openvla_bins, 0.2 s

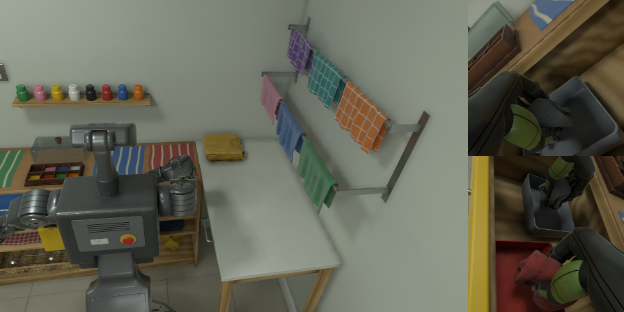R -591 282 1661, -4 80 59, -92 -26 29, 11, tips 16 27 126, 22 53 126, 4 53 126, -13 47 121, -28 49 109. L -775 249 1685, -12 64 76, 11 77 -63, 22, tips 15 -27 124, 21 -66 125, 4 -64 125, -13 -61 121, -28 -62 109. Base. Camera 1383, 10 -79 -60

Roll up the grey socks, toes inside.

127 131 130 128 128 128 1 128 128 128 128 128 128 128 128 128 128 128 128 128 128 128 128 131 131 127 128 128 57 128 128 128 128 128 128 128 128 128 128 128 128 128 128 128 128 128 128
